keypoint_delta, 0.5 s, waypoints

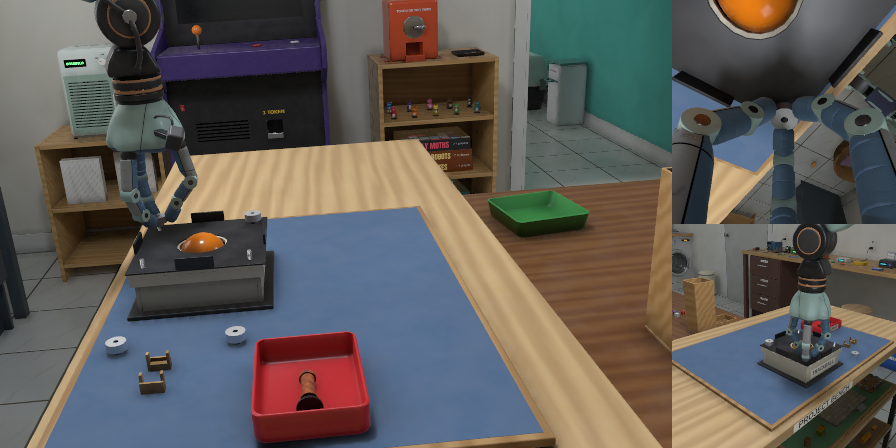R -252 298 878, 0 100 0, -99 0 -12, 16, tips 0 -15 146, 14 8 146, -14 8 146. Base. Camera 388, -2 35 94, 100 6 0

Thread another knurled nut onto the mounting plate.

R500507500485499489516499509t500507497i491495495m510492494 B500500500
